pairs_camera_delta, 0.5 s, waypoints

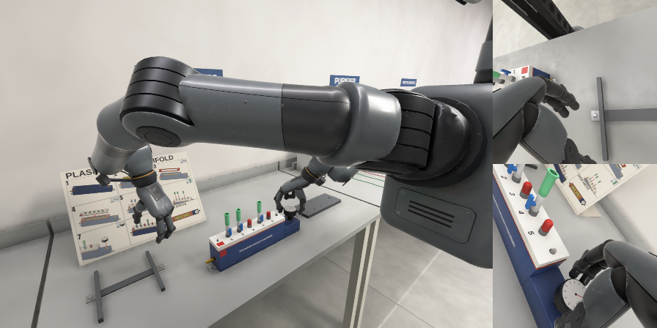R 161 166 809, 3 95 31, -93 -9 36, 55, tips 17 11 124, 27 82 125, 6 82 125, -13 42 61. L -275 182 629, -36 80 48, -85 -49 17, 72, tips 17 -2 124, 28 -91 125, 6 -91 125, -13 -41 67. Base. Camera 491, -2 -95 -30

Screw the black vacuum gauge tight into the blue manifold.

R: position x=+0 y=-1 z=+1 rotation rx=-1.2 ry=-35.9 rz=-11.4 grip=-1 thumb thumb_x=+0 thumb_y=+0 thumb_z=+0 index index_x=+0 index_y=+0 index_z=+0 middle middle_x=+0 middle_y=+0 middle_z=+0 ring ring_x=+0 ring_y=-1 ring_z=+5 | L: position x=-1 y=+0 z=-1 grip=+1 thumb thumb_x=+0 thumb_y=+0 thumb_z=+0 index index_x=+0 index_y=+0 index_z=+0 middle middle_x=+0 middle_y=+0 middle_z=+0 ring ring_x=+0 ring_y=+0 ring_z=+0 | base forward=+0 left=+0 turn_left=+0.0
